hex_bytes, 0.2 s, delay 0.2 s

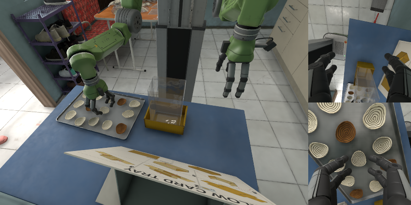R -261 517 468, 0 100 0, 67 0 74, 47, tips 19 -34 147, 18 29 146, -18 29 146, -18 -29 146. L 233 339 411, 0 100 0, -11 0 -99, 120, tips 19 68 146, 18 -68 147, -18 -68 147, -18 68 146. Base. Camera 555, -4 73 68, 100 5 0

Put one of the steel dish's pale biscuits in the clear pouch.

80780380F7F78018039FE8008008008008008008008008008008008008008008008008008000C0800800800800800800800800800800800800800800800
